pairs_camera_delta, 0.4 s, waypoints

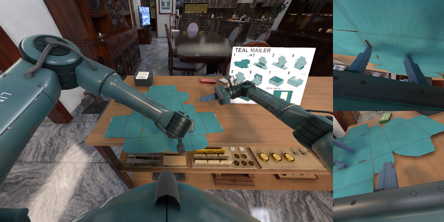R 195 -63 600, -93 21 29, 9 -66 75, 0. L 58 59 515, 13 10 99, -98 -12 14, 69. Base. Head 0 42. Camera 1225, 0 -75 -67

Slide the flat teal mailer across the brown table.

R: position x=+0 y=+0 z=+1 rotation rx=-0.1 ry=+0.0 rz=+0.0 | L: position x=+6 y=+9 z=+3 rotation rx=-0.9 ry=+2.9 rz=+2.2 grip=+1 | base forward=+0 left=+0 turn_left=+0.0
